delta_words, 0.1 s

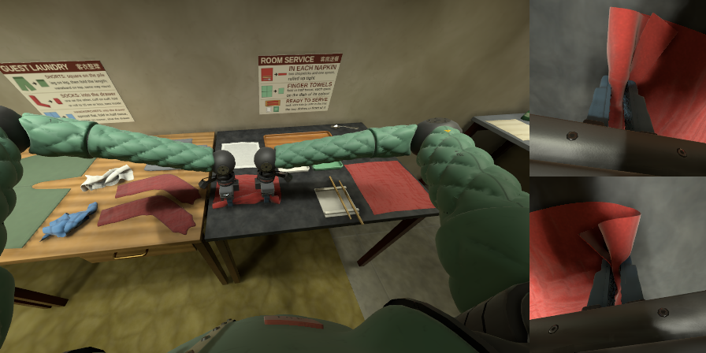R 8 615 455, 1 100 -7, 11 -7 -99, 8. L -144 615 439, 1 100 -7, -11 7 99, 16. Base. Head -7 46. Camera 1431, 0 72 69, 100 0 0

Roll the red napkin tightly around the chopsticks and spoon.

R left 1 up 2 away 2 tipnear 5 close 1 L right 1 up 2 away 1 tipnear 5 cw 1 tipright 1 close 3 B500500500 E500500
